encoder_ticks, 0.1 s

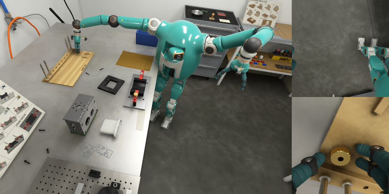R joints 69 85 -103 23 -41 66 76, 371 -811 928, 18 -14 -97, 63 77 0, 43, tips 0 -31 146, 12 30 146, -12 30 147. L joints 2 129 17 94 -51 95 -75, 352 436 1193, 1 1 -100, 0 -100 -1, 126, tips 0 75 145, 12 -74 147, -12 -74 147. Torso joints 483. Base. Camera 1214 321 1804, -60 -28 -75, -50 86 8
2830,3015,874,2311,1584,2798,2912,43,0,-31,146,12,30,146,-12,30,147,2072,3518,2245,3118,1470,3124,1191,126,0,75,145,12,-74,147,-12,-74,147,483,0,0,2048

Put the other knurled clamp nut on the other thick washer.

2827,3011,875,2305,1585,2799,2909,42,0,-28,146,12,28,147,-12,27,147,2072,3518,2245,3118,1470,3124,1191,126,0,75,145,12,-74,147,-12,-74,147,483,0,0,2048
